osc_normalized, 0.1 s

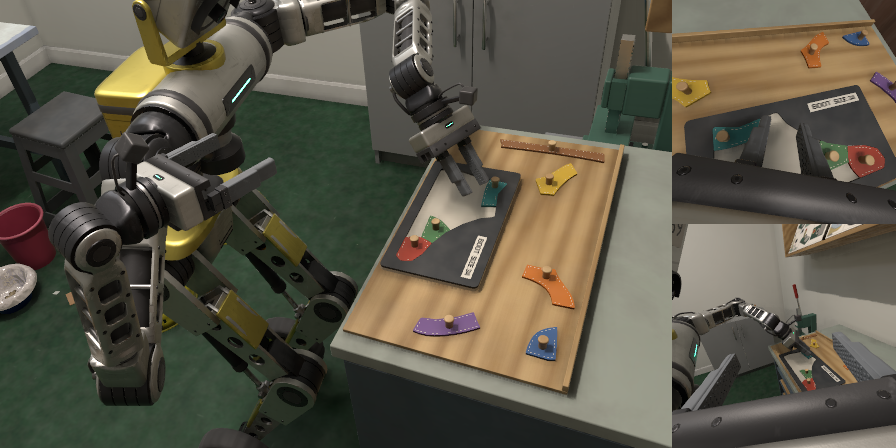R 246 -267 336, 46 89 -7, 89 -45 10, 110. L 493 41 79, 57 -37 -74, -54 -84 0, 32. Base. Camera 631 -850 809, -31 68 -66, 94 31 -12

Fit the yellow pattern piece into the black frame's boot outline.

[0.000, 0.000, 0.000, 0.000, 0.000, 0.000, -1.00, 0.090, 0.101, -0.008, -0.003, 0.004, 0.067, 0.42, 0.000, 0.000, 0.000]
